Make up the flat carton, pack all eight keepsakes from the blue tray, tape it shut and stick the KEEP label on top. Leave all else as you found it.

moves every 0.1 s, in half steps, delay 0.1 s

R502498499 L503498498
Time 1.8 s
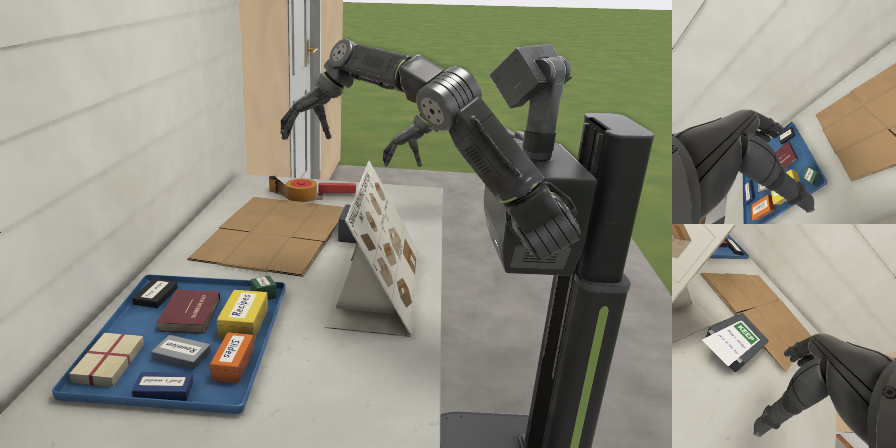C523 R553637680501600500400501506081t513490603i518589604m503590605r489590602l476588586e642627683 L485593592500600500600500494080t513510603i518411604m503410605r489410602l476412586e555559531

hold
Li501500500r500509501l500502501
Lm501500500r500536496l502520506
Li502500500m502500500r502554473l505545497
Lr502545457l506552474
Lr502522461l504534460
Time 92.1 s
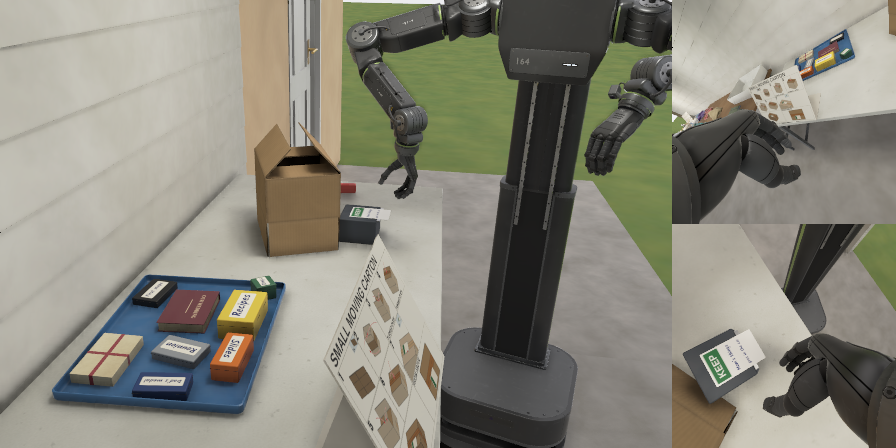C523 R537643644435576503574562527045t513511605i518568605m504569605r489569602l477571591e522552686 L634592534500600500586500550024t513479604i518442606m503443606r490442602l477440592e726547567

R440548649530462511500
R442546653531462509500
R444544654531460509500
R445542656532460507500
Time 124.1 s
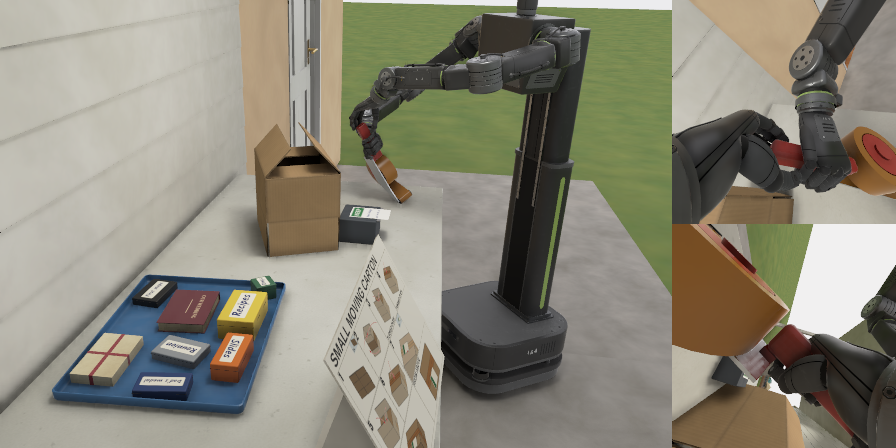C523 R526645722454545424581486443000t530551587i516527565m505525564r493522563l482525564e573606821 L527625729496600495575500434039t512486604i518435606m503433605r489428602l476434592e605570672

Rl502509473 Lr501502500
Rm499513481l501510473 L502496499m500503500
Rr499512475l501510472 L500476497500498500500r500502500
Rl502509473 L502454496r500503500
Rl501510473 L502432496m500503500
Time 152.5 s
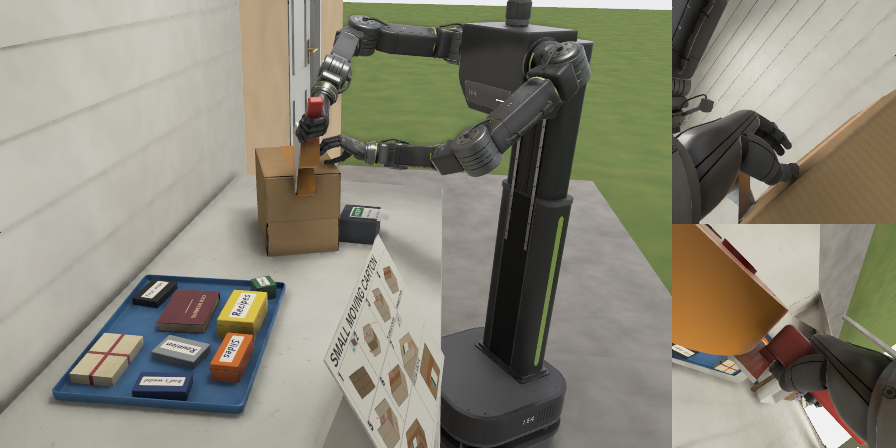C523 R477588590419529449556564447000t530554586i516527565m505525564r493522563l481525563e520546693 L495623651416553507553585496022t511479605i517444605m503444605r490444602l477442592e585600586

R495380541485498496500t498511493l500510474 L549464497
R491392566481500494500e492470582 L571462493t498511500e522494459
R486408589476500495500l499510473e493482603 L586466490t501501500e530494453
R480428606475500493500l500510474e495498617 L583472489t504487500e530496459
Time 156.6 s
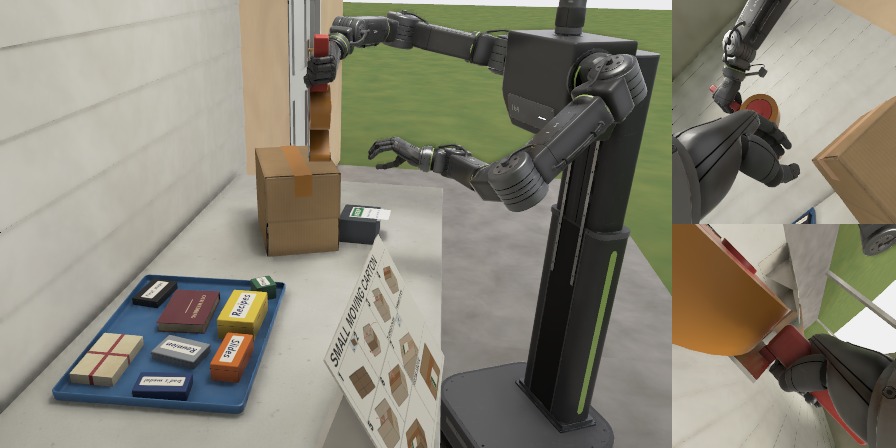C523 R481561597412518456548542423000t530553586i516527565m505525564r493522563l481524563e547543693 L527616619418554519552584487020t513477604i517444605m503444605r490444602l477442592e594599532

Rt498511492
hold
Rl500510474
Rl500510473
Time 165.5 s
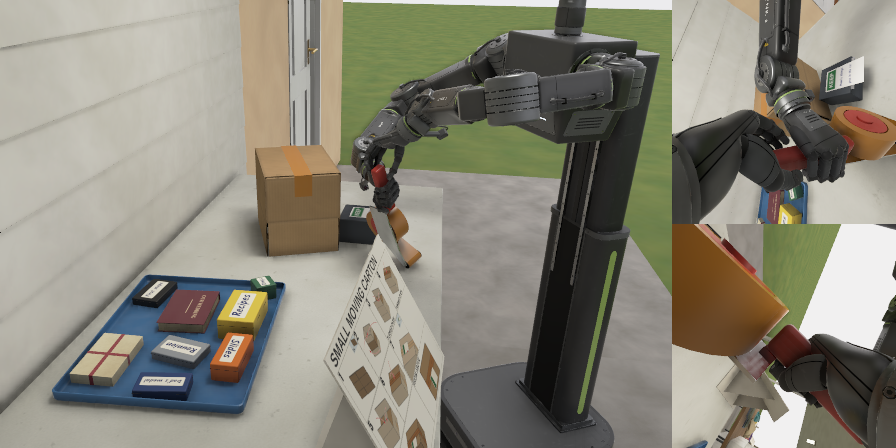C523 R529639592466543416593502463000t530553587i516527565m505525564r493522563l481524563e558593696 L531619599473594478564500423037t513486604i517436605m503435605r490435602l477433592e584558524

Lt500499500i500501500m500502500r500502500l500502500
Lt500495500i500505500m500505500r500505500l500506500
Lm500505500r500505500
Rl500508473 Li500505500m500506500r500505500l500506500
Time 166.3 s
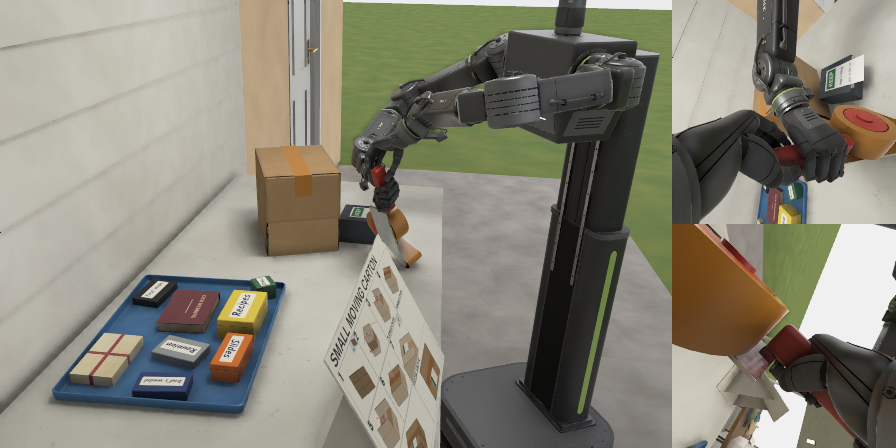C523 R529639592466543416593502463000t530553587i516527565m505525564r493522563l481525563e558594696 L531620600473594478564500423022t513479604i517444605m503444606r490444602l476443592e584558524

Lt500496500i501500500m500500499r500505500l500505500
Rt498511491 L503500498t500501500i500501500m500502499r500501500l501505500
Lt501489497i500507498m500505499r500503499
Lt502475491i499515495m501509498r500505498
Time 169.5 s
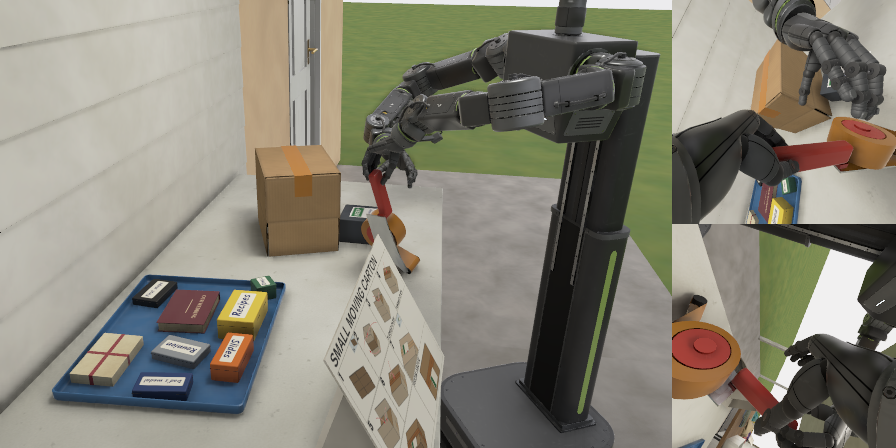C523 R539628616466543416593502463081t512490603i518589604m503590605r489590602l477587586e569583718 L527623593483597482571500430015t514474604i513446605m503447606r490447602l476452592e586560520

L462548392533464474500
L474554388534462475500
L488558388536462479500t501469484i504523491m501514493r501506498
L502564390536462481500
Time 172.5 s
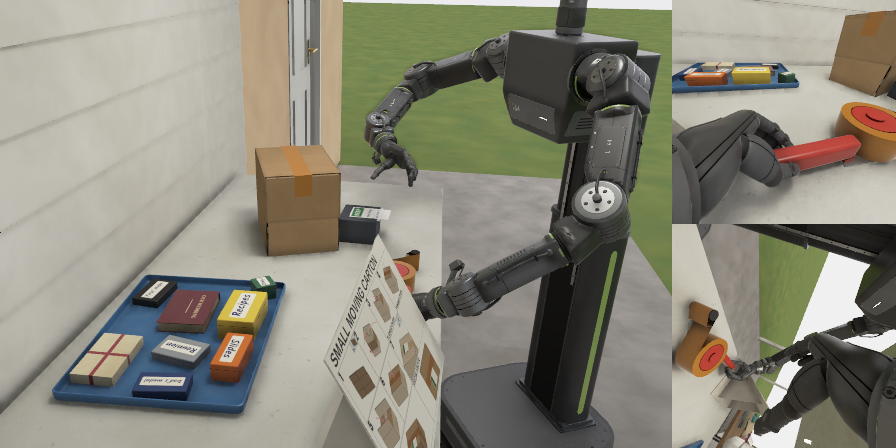C523 R538628616466543416593502463081t512490603i518589604m503590605r489590602l477587586e569582718 L543679537500573568600500501016t512477604i520449605m504448605r490447603l477452592e628606510

hold
Lt503467486i497515494m500511495r500506498
Lt501484496i498507498m500505498r500503499
Lt500501500i501500500m500499500r500499500
L501500502i502499500l500499500
Lt500501500i501498500m500498500r500498500l500498500
Lt500501500i500498500m500498500r500497500l500497500
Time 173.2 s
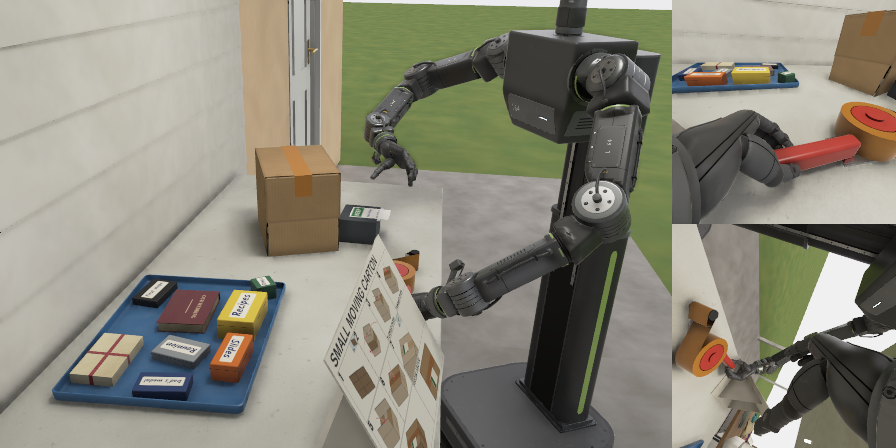C523 R538628616466543416593502463081t512490603i518589604m503590605r489590602l477587586e569582718 L544679537500574568600500501020t513479605i520447605m504446606r490446603l477452592e628606510

Lt500503500i500496500m500496500r500496500l500495500
Lt500506499i500493500m500493500r500493500l499488500
Lt500504499i499493500l499488500
Lt500502500i498495500m499496500l500491500
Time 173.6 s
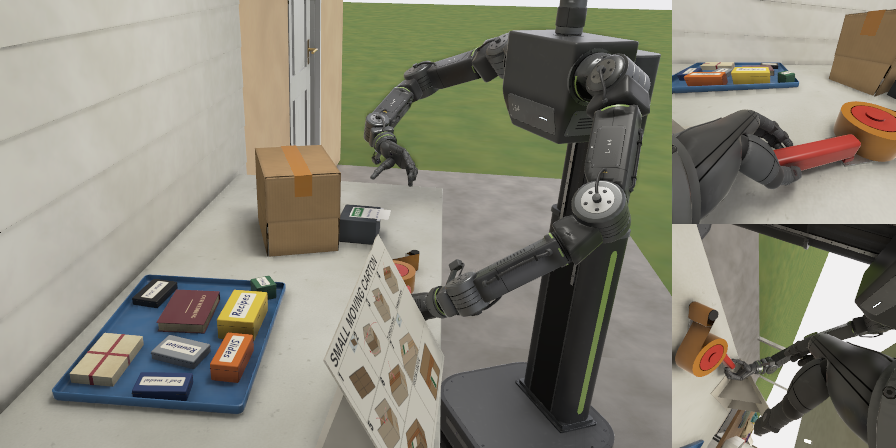C523 R538628616466543416593502463081t512490603i518589604m503590605r489590602l477587586e569582718 L543680538500574568600500501029t513483604i520442605m504441606r490440603l476443592e628606510

Lt500499500i498498500r499499499
L501486494t500504500i499494500m499495499r499495499l501493500
L502470486t500504500
L502448476i500496500m500496500r500496500
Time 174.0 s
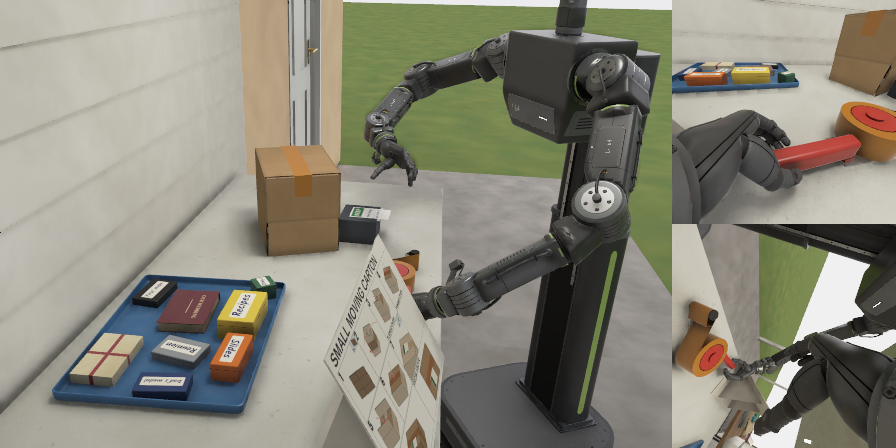C523 R538628616466543416593502463081t512490603i518589604m503590605r489590602l477587586e569582718 L543679537500574568600500501036t513485604i518436605m503436605r489436602l477434592e628605509

L503430470e514452458
L503416473
L503408480500500500500
L502412489
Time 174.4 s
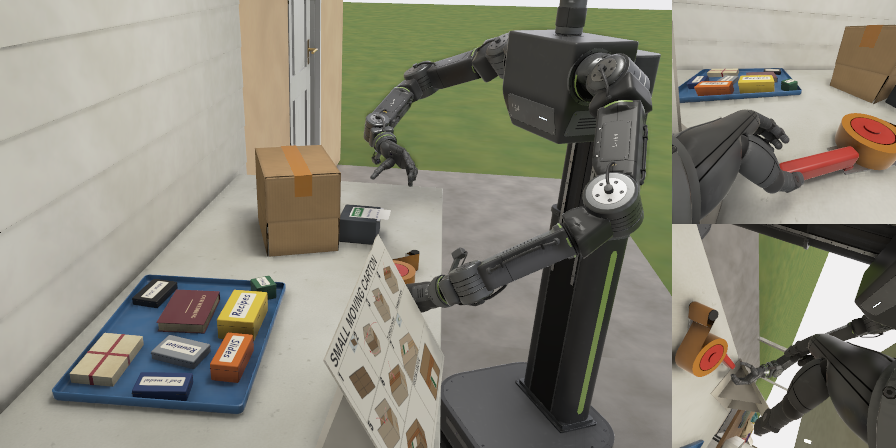C523 R538628616466543416593502463081t512490603i518589604m503590605r489590602l477587586e569582718 L544667533499574567600500501042t513488604i518434605m503434605r490433602l477431592e631597501

L501426494
L502450499
hold
L503490500
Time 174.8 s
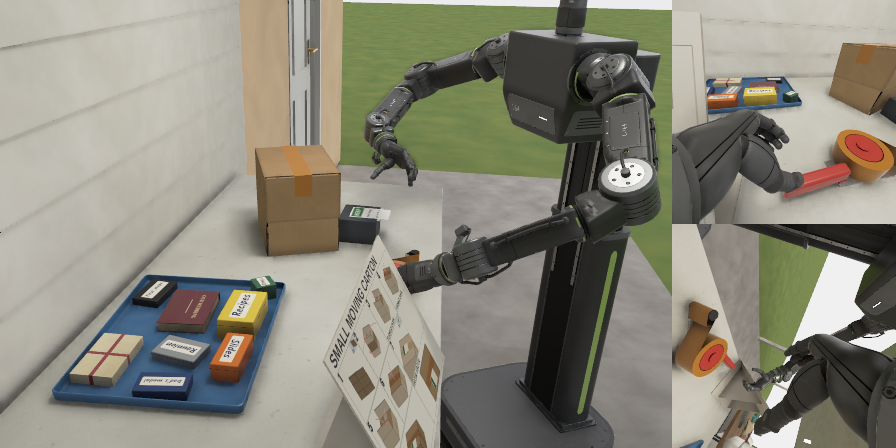C523 R538628616466543416593502463081t512490603i518589604m503590605r489590602l477587586e569582718 L544656532499574567600500501042t513488604i518434605m503434605r490433602l477431592e633591497

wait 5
L501498502
hold
hold
L501500502
hold
hold
hold
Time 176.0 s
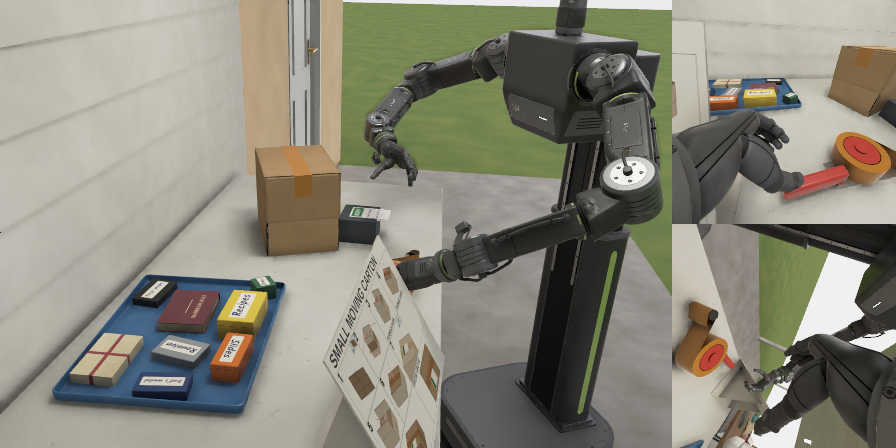C523 R538628616466543416593502463081t512490603i518589604m503590605r489590602l477587586e569582718 L543656532500574567600500501042t513488604i518434605m503434605r490433602l477431592e633591497

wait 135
R498496504497502502500t500508501i500491501m500495500r500495500l500496502 L496500505494502505500t500504500i500496500m500496500r500496500l500496500
R493490507495504504500r500494500 L489500513487504512500t500510500i500490500m500490500r500490500l500494500
R484482516492506506500t500507501i500493501m500495500l500496502 L473498524473508527500t500513500i500486500m500486500r500487500l500491498
R475474523490508510500m500495500r500495500l500499501 L459494535460510541500r500490500
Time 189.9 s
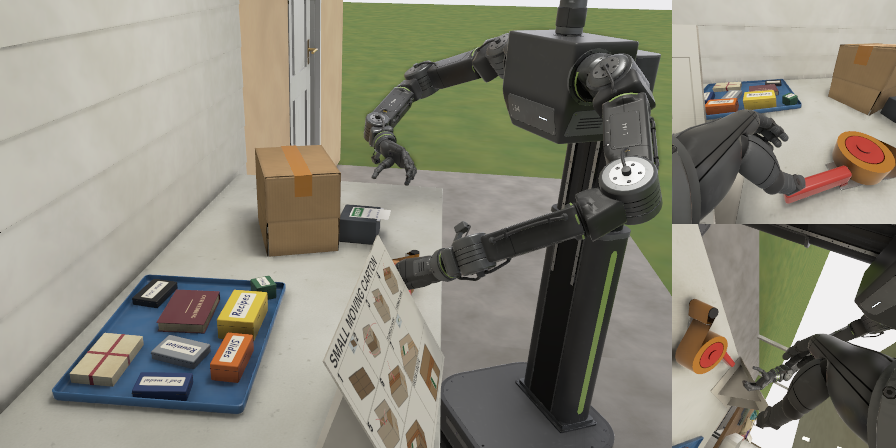C523 R537627617464540416592503462073t513497604i517581605m503585605r489585602l477581589e570582719 L542656533496578562600506499058t512496604i518425605m503425606r489424602l477424592e632591498

R469470529487508512500 L445480540451510552500t500506500l500494498e475496506
R465466530483510514500m500497500 L438464540448508562500r500498500e471490504
R465466530483510514500 L436446538450506568500
R467466529483510514500 L440432536454504573500
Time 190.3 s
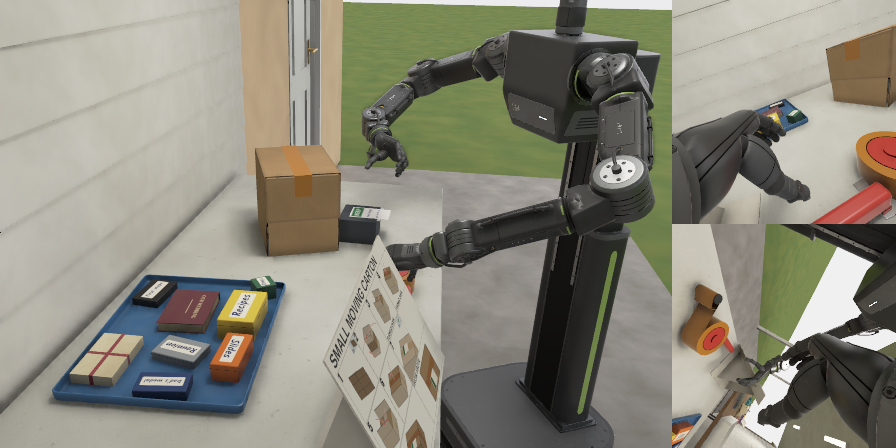C523 R531622622457530415590506457070t513498604i517580605m503581605r489581602l477581589e573581722 L531652539472588539593535488070t512502604i518419605m503419605r489419602l477420590e628590498

R467466529483510514500 L449416532457502573500
R467466529485510513500 L457404529458502575500
R467466529485510513500 L469394525461500575500
R467466529485510513500 L478388524460500578500
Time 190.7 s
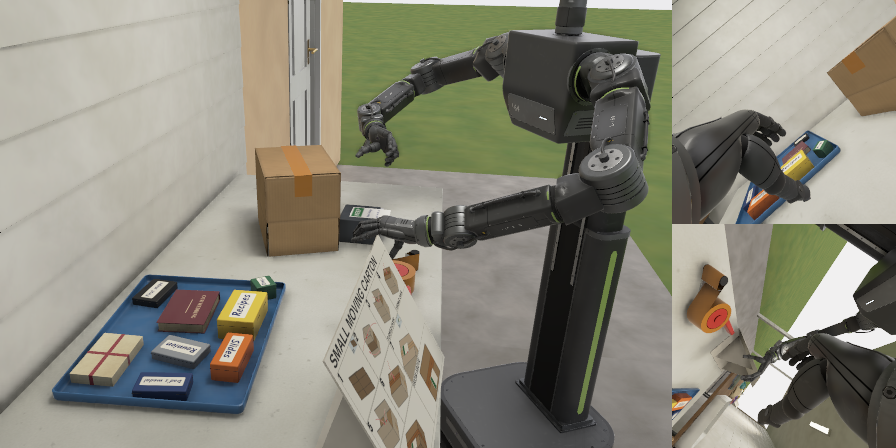C523 R525616627451520415587509451070t513498604i517580605m503581605r489581602l477582589e575580725 L521637543437575519570566473070t512502604i518419605m503419605r489419602l477420590e624586498

R467466529484510512500 L492384520460498578500
R467466529482510513500 L504382519459498576500
R465466527483510514500 L517384517458496575500
R465466527483510514500 L528388515455496574500e511492492
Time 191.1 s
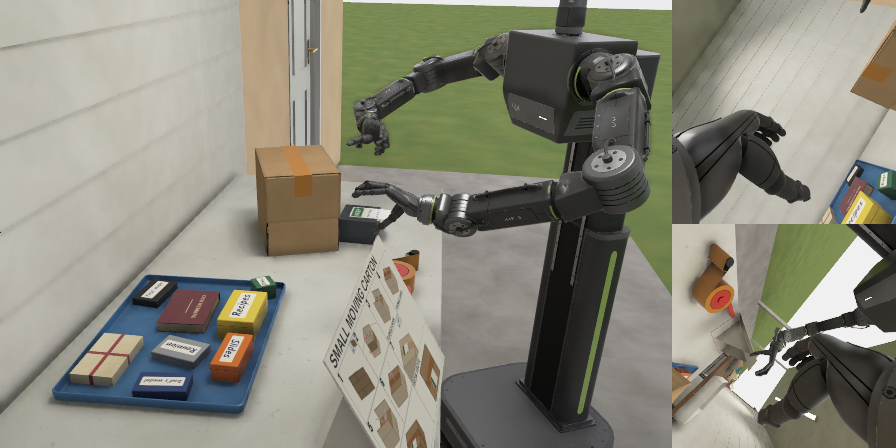C523 R519610631445508417583510446070t513498604i517580605m503581605r489581602l477582589e577579726 L520617546410544504538581456070t512502604i518419605m503419605r489419602l477420590e626586497

R465466527485510513500 L541394512451496572500
R467466529485510513500 L550404511448496567500
R467466529483512514500 L558418512441494562500
R467466529483512514500 L563434512438494557500
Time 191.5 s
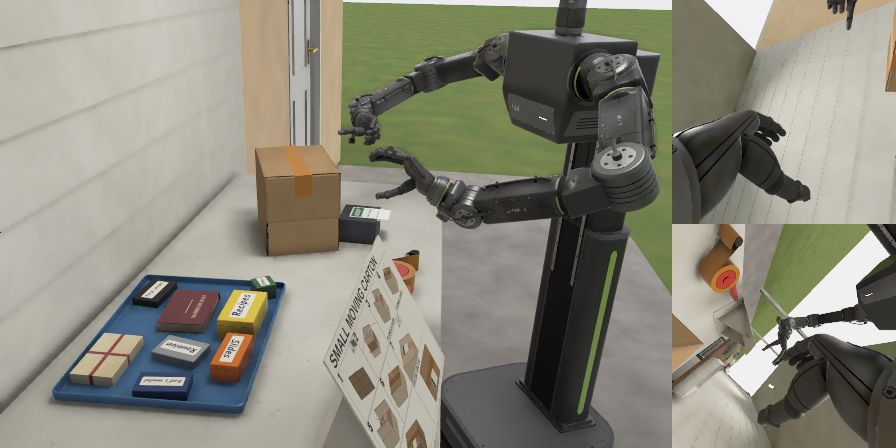C523 R513604636440496420579511440070t513498604i517580605m503581605r489581602l477582589e578579727 L527600548400506494509574433070t512502604i518419605m503419605r489419602l477420590e630584495

R464464529483512514500 L564452510432492549500
R464464529483510514500 L565470508427490543500
R464466529483510514500 L563492502423486533500
R464464529483510514500 L559510497420484523500e547468483
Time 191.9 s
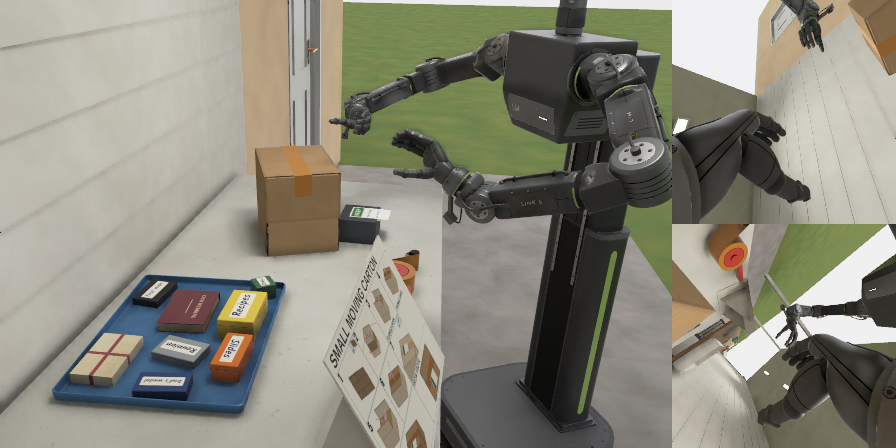C523 R506598641437484424575511435070t513498604i517580605m503581605r489581602l477582589e578580726 L537592549403478492498542409070t512502604i518419605m503419605r489419602l477420590e637580492

R465466527485512513500 L554528486419482511500
R467466526485510513500 L546540479424480503500
R475474520487508509500 L537540476437482498500
R483482514490506507500 L526532481456486497500
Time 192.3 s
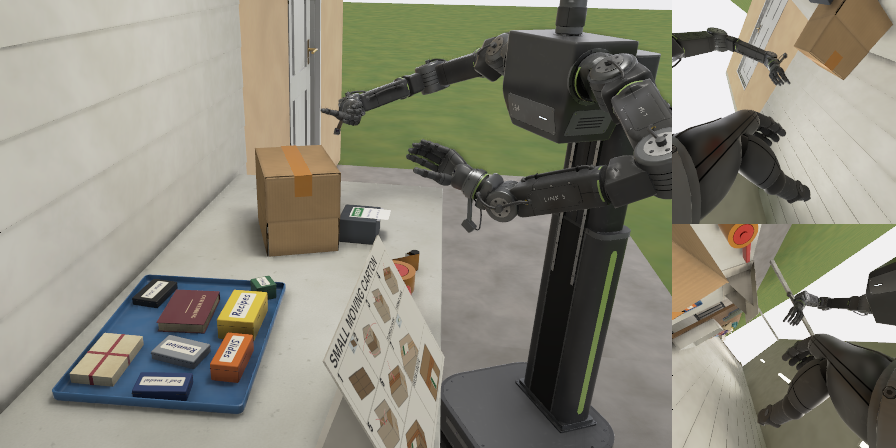C523 R500592646434473430571511430070t513498604i517580605m503581605r489581602l477582589e577582725 L545598546405470493507500400070t512502604i518419605m503419605r489419602l477420590e645575490

R491490509 L516518488475492496500
hold
L503502498
hold
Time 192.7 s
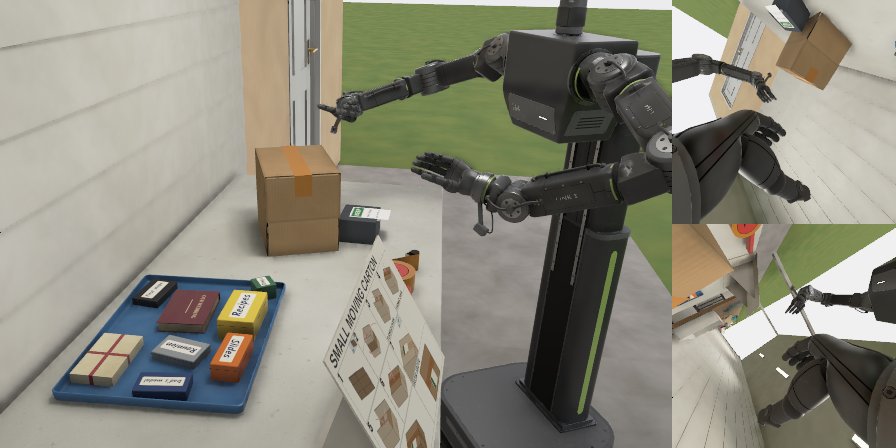C523 R499591647433471431569510429070t513498604i517580605m503581605r489581602l477582589e577582725 L547600545405471493511489401070t512502604i518419605m503419605r489419602l477420590e648574490

hold
hold
B502498499
B509492494
B518483487
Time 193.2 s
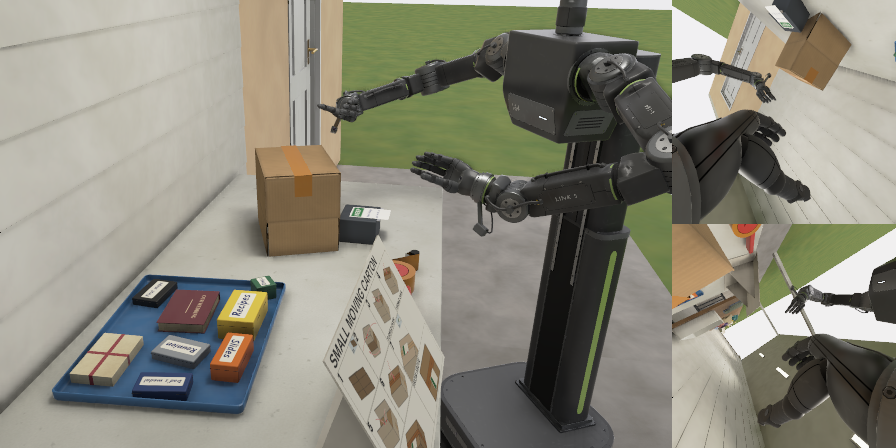C523 R498591648433471432569511428070t513498604i517580605m503581605r489581602l477582589e576582726 L545600546405470494510489401070t512502604i518419605m503419605r489419602l477420590e645574491

B527474481
B534467476
B540461471
B544456468
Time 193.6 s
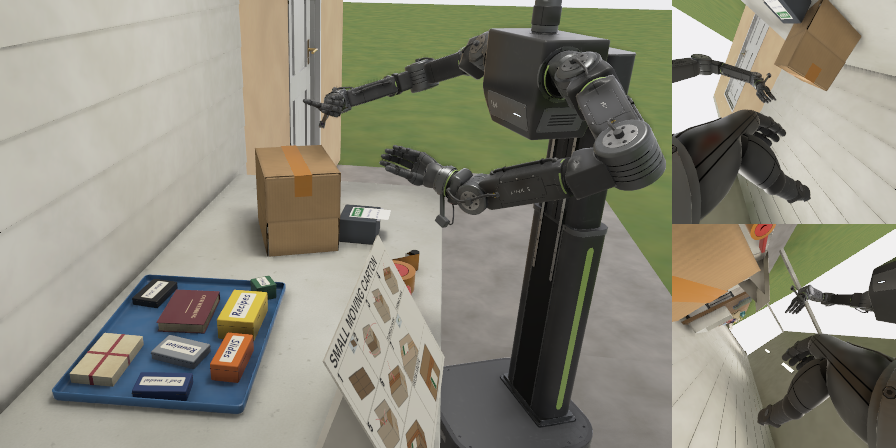C523 R483591668428471437564510423070t513498604i517580605m503581605r489581602l477582589e567582740 L523600563404471500503489401070t512502604i518419605m503419605r489419602l477420590e619574500

B546454467
B545455468
B543458469
B539462472
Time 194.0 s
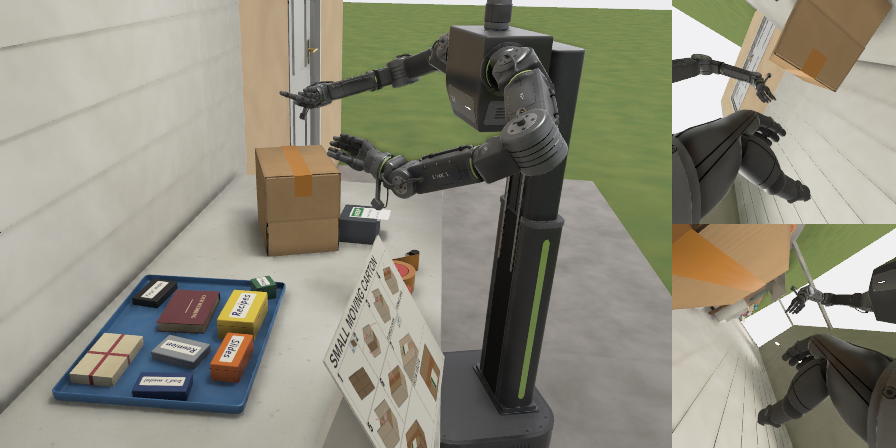C523 R464592697423471444556510418070t513498604i517580605m503581605r489581602l477582589e555582761 L494600589405471509494489401070t512502604i518419605m503419605r489419602l477420590e585574517

B533468476
B525476482
B516485489
B507493495
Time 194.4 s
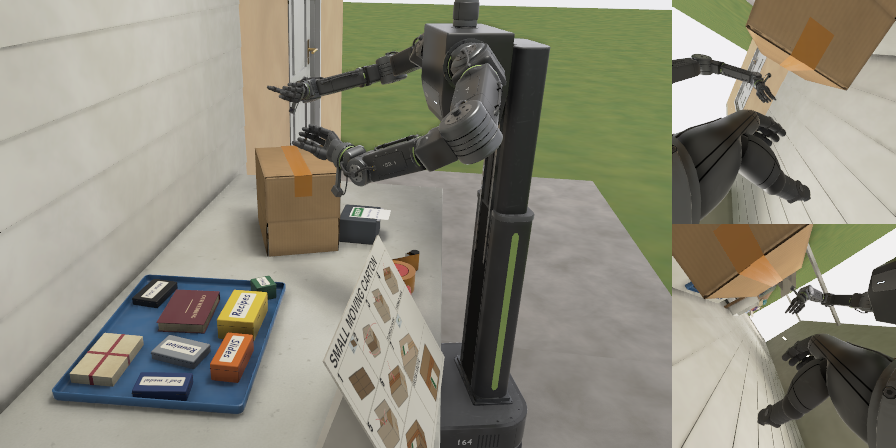C523 R455592715420471448551510415070t513498604i517580605m503581605r489581602l477582589e550582773 L478600605405471515488489401070t512502604i518419605m503419605r489419602l477420590e565574527

hold
hold
hold
hold
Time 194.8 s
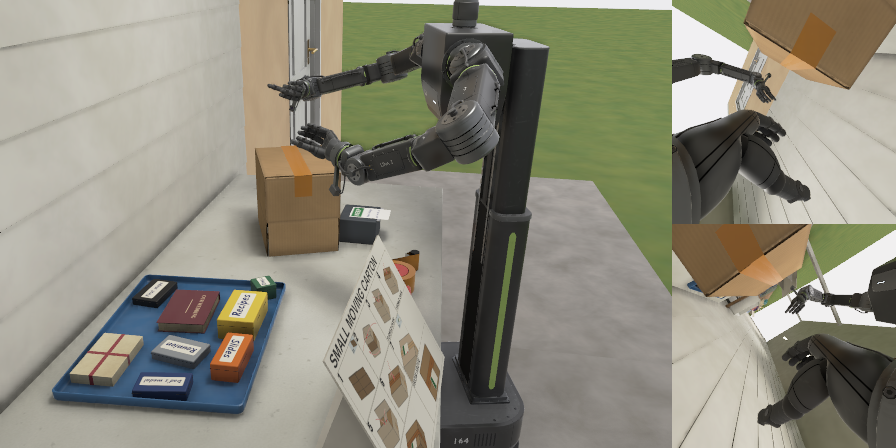C523 R456591715420471448551510415070t513498604i517580605m503581605r489581602l477582589e549582773 L479600604406471515488489401070t512502604i518419605m503419605r489419602l477420590e564574528

hold
hold
hold
hold
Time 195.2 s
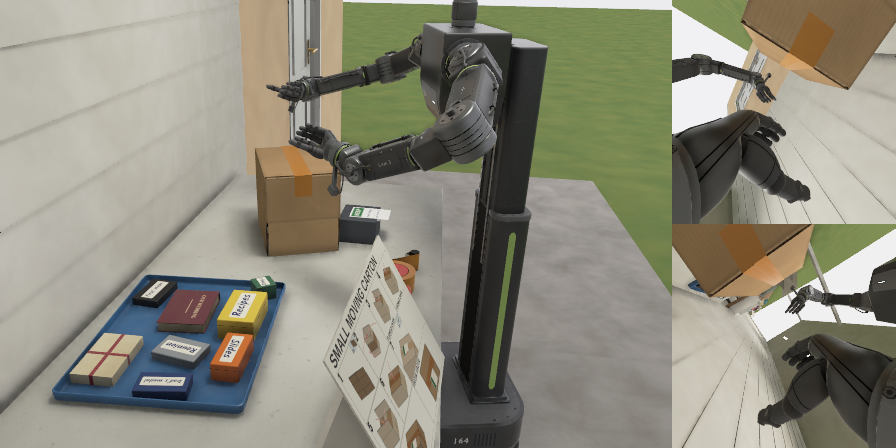C523 R455591715420471448551510415070t513498604i517580605m503581605r489581602l477582589e549582773 L478600605406471515488489401070t512502604i518419605m503419605r489419602l477420590e564574528

hold
hold
hold
R503502500 L503504500
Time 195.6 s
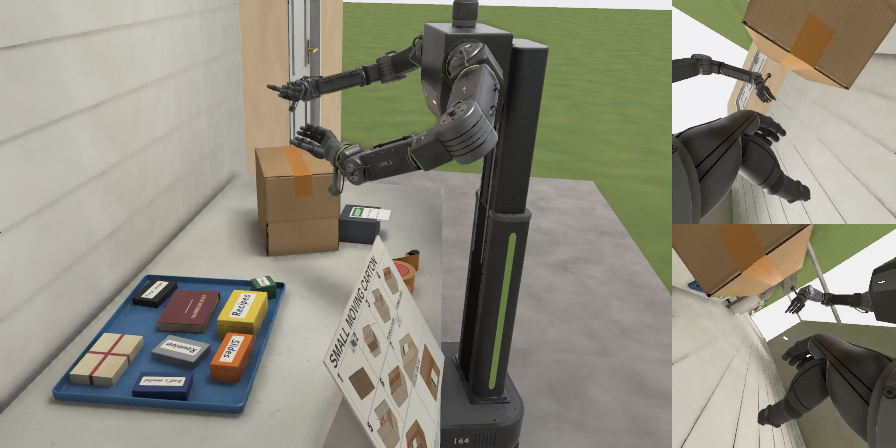C523 R455591715420471448551510415070t513498604i517580605m503581605r489581602l477582589e549582773 L478600605406471515488489401070t512502604i518419605m503419605r489419602l477420590e564574528

R503514500e499518498 L503516500e498518501
R504532499e499536498 L504534499e498534501
R502552499e498552497 L502552499e498550501
R502560499e498556497 L502558499e497556502
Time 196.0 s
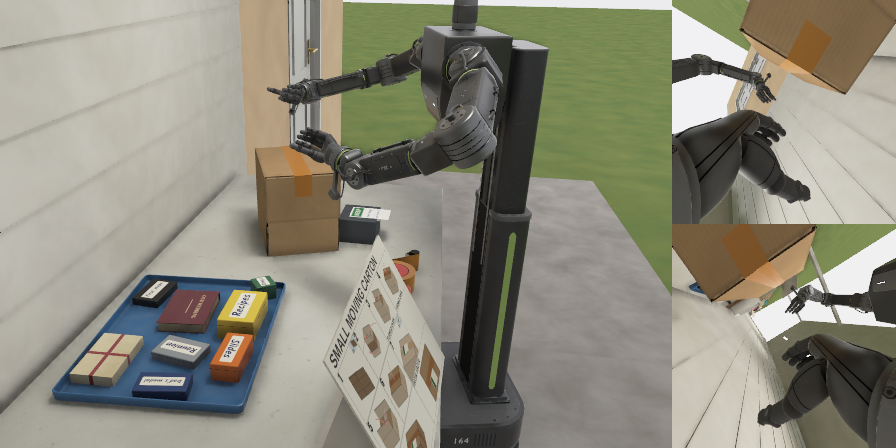C523 R455596715420471448551510415070t513498604i517580605m503581605r489581602l477582589e549587773 L479605605406471515488489401070t512502604i518419605m503419605r489419602l477420590e564579528

R502558499e498556497 L502556499e497556502
R503552500e499552498 L503552500e498552501
R503546500e499550498 L503548500e498550501
R503544500e498546501 L503544500e498548501
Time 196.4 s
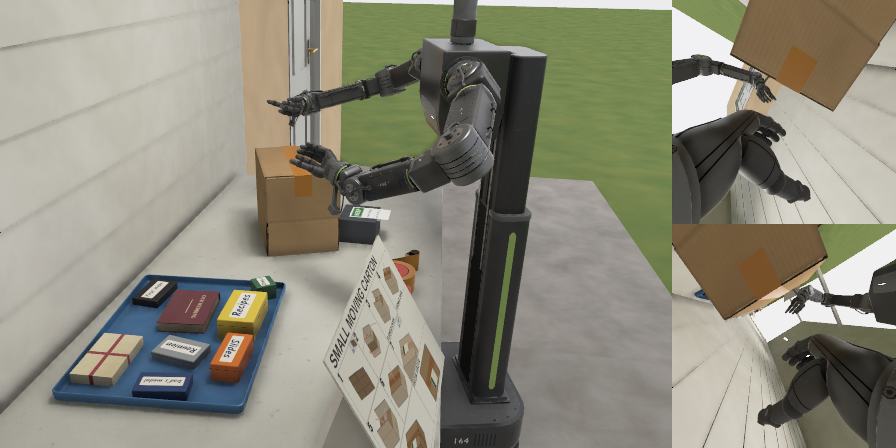C523 R455605715420471448551510415070t513498604i517580605m503581605r489581602l477582589e549595773 L478614605406471515488489401070t512502604i518419605m503419605r489419602l477420590e564587528

R502534499e500544503 L502534499e500544497
hold
hold
hold
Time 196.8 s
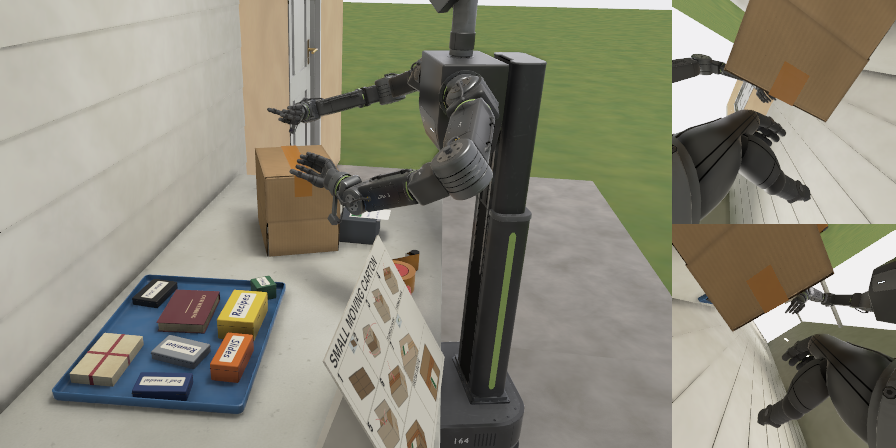C523 R455610715419471448551510415070t513498604i517580605m503581605r489581602l477582589e549601773 L478618605406471515488489401070t512502604i518419605m503419605r489419602l477420590e564593528

hold
hold
hold
R502518499 L503522500
R503542498 L503546498
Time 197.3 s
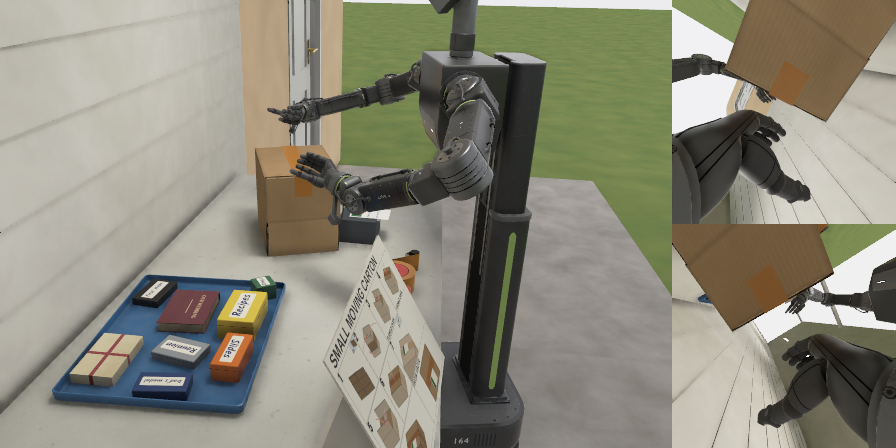C523 R455610715420471448551510415070t513498604i517580605m503581605r489581602l477582589e549601773 L478619605406471515488489401070t512502604i518419605m503419605r489419602l477420590e564593528

R503574498 L505580496
R503600498 L505604496
R502616496 L505620496
R504624495 L505624496
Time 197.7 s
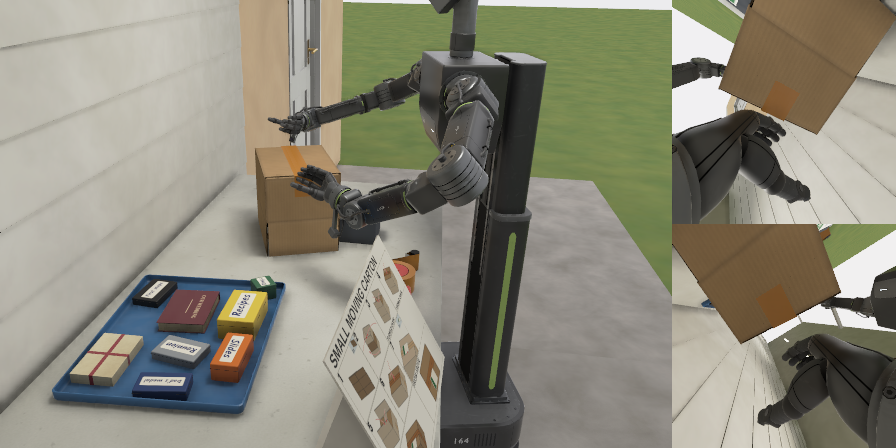C523 R455622715420471448551510415070t513498604i517580605m503581605r489581602l477582589e548608769 L479632604406470515488489401070t512502604i518419605m503419605r489419602l477420590e561600531

R504622495 L505604496e473550532
R504618495 L506580498e479536525
R502598496502500499500 L504546499500498497500
R502574496
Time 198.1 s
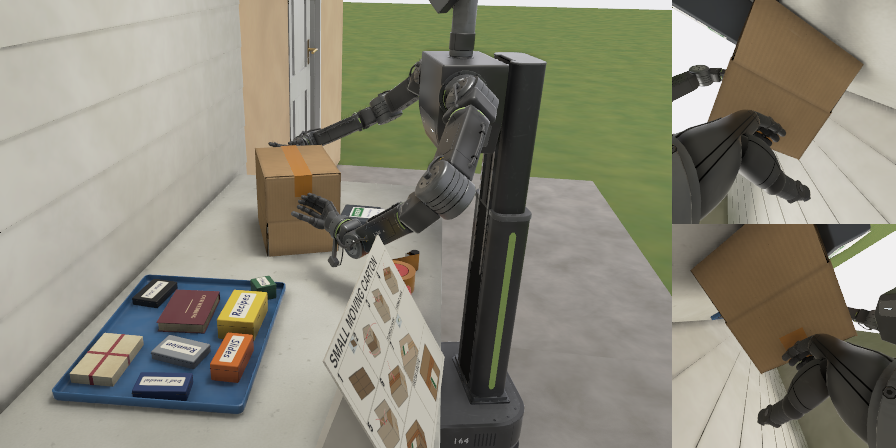C523 R455643714420470448551510415070t513498604i517580605m503581605r489581602l477582589e544618761 L479648604406470515488489401070t512502604i518419605m503419605r489419602l477420590e557607536

R503542498
hold
R502504499500500500500
hold
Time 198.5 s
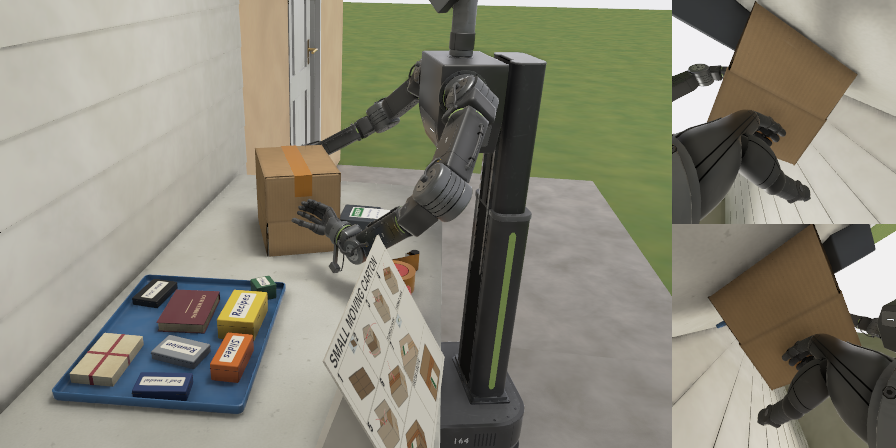C523 R455650714420471448552510415070t513498604i517580605m503581605r489581602l477582589e543621758 L479650604405471514488490401070t512502604i518419605m503419605r489419602l477420590e557607536

hold
hold
R506498484 L499500516
R509498469 L495498531500500503500
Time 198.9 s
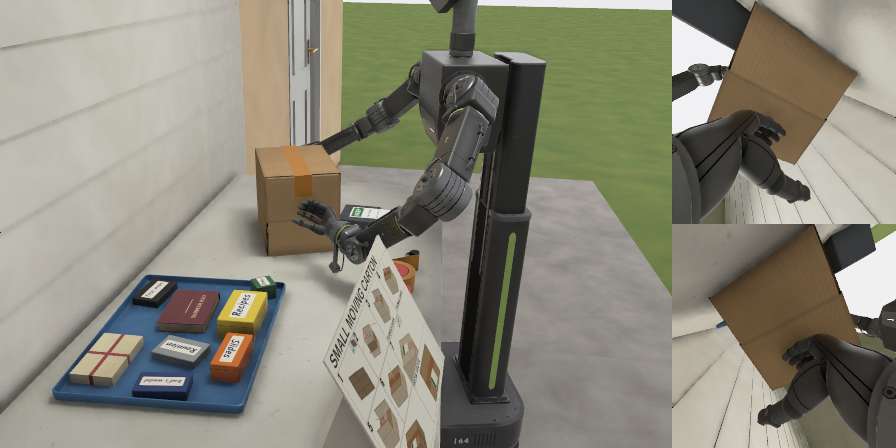C523 R455650713420471448552510415070t513498604i517580605m503581605r489581602l477582589e543621758 L479650604405471514488490401070t512502604i518419605m503419605r489419602l477420590e557608536

R511498460 L493498542
R512498462 L494498539
R509498469 L495500531
R508498477 L498500524
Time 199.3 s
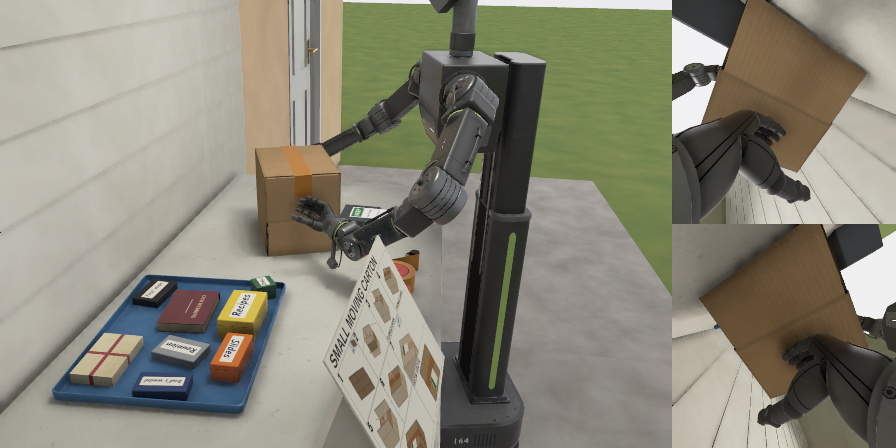C523 R457650707420471448552510415070t513498604i517580605m503581605r489581602l477582589e544622758 L478650611406470514488489401070t512502604i518419605m503419605r489419602l477420590e555611538

R504498482 L500498517
R504498485 L499498513
R503498488 L500498510
Rm500506500 Lm499494499
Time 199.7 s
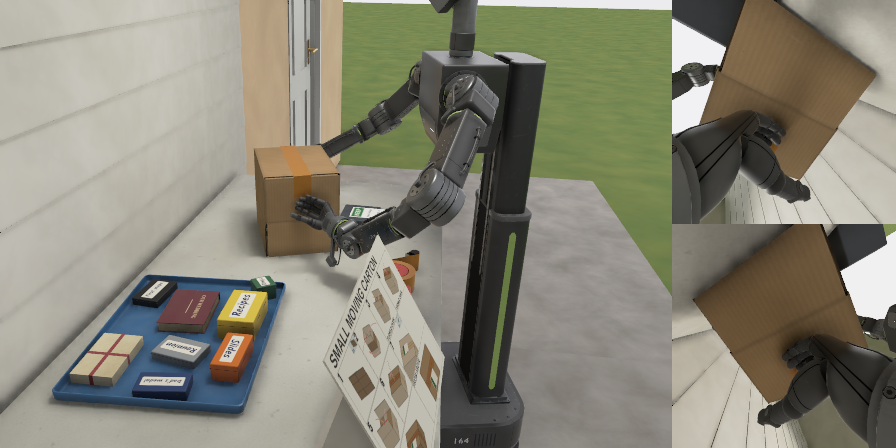C523 R457650705420471448552510415067t513498604i517580605m504574605r489580602l477582589e545622758 L477650613406470514488489401066t512502604i518420605m504426606r489420602l477420590e555612539

Rm500509500 Lm499491499
Ri500501500m500511500r500502500 Lm499489499
Rm500512500 L502498506500500500500m499488499r500498500
Rm499513499 Lm499486499
R500486493m499514499r500502500 L496486505m499485499
R491466491500500497500m499515498 L489466505500500497500i499498500m499484499
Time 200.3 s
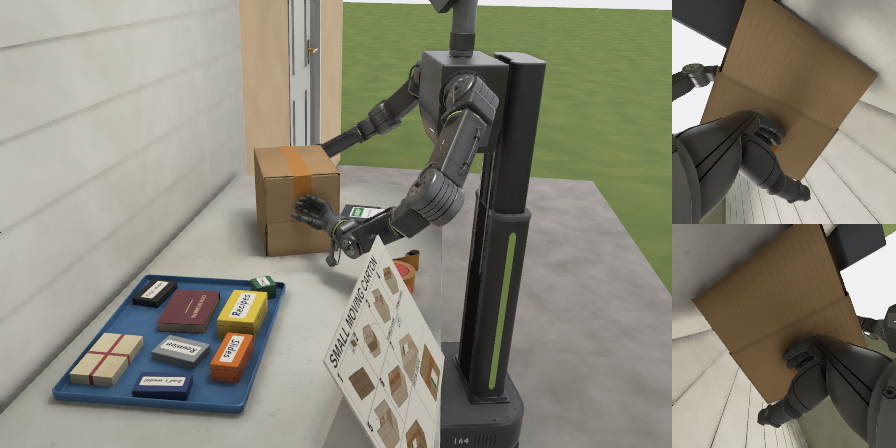C523 R457650705420471447552510415067t513498604i517580606m504575606r489580602l477582589e545622758 L477650613406470515488489401066t512502604i518420605m504426606r489419603l477420590e555611539

R482438488501500494500m499516498 L480438502503500493500m499483498r500498499
R472412485503500490500m499517497 L471410501503498490500m499482498e496456478
R474404484504502485500i500501499m499518497r500502499 L470402499504498485500m499481497
R483416483506502474500m499519497 L479414498507500475500m499481497
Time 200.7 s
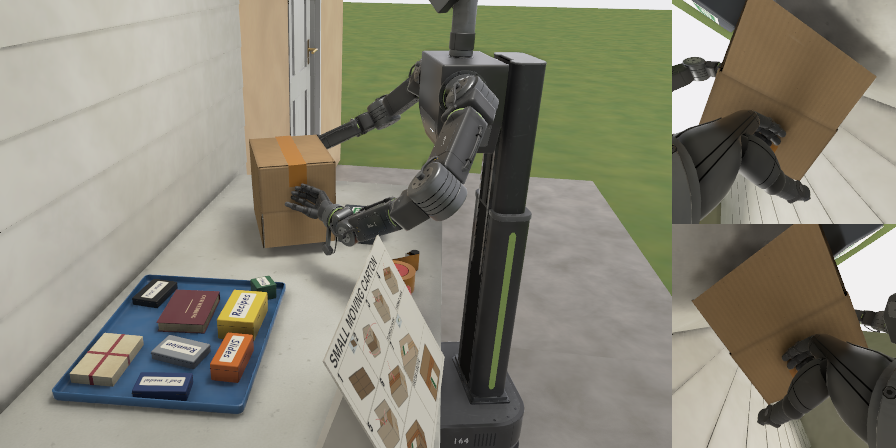C523 R453638705419476447553509416067t513498604i517580605m503575606r489581602l477582589e543616762 L473639612404475515487490401067t512502604i517420606m503425606r489419602l477420590e555605536

R494436482507502463500i500501500m499520497 L489434495509500461500i500498499m499480496
R503454480509502451500m499521496 L496452495512500452500m499480496
R509464481512502445500m499521496 L502462496512500445500i501498499m499479496r501499500
R512470479513502439500i500499500m499522496 L505468496514500441500i501499500m499478496
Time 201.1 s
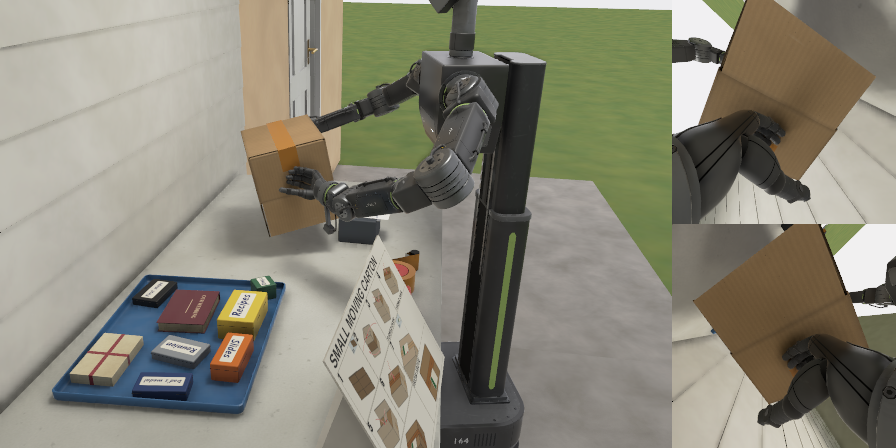C523 R452630703415499447553500415068t512498604i517581605m503576605r489582602l477582589e543606768 L472631610401499514486499401068t512502604i517419605m503424605r489418602l477420590e558597531

R518472477514502438500 L508470494513502439500
R524474475514504438500m499523496r501501500 L514472492514502438500m499477496
R530476473514504438500 L519476489513502436500i500499500m499476495
R535480473513504436500m500525495 L521480488513502436500m499475495e519486492
